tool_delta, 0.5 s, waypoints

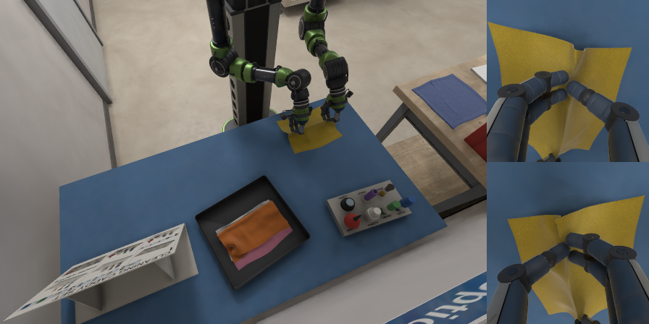R 209 858 616, -1 100 2, -30 -2 95, 0, tips 0 -7 143, 12 6 145, -12 7 145. L 362 859 678, -1 100 2, 43 2 -90, 0, tips 0 7 143, 12 -8 145, -12 -7 145. Base. Camera 1738, -2 88 47, 100 3 0

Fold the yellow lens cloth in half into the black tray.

R500501480499500499501t500503499i500497499m500497499 L500500481500500499500t500498499i500502499m500503499 B500500500
